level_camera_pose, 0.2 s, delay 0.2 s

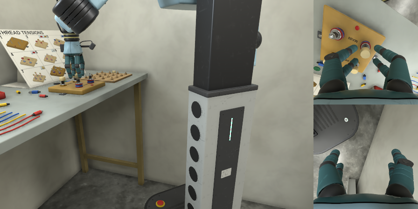R 356 548 1037, -8 98 20, 1 -20 98, 112, tips 19 -66 131, 19 66 131, -19 66 131, -19 -66 131. L -344 156 900, 0 100 0, 12 0 -99, 35, tips 18 26 131, 19 -26 131, -19 -26 131, -19 26 131. Base. Camera 1076, 0 31 95, 100 1 0
R589637509492598520501480598112t500500500i500500500m500500500r500500500 L414539475500600500512500401035t500500500i500500500m500500500r500500500 B500500500

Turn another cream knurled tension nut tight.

L414539472500600500591500458036t500499500m500499500r500499500
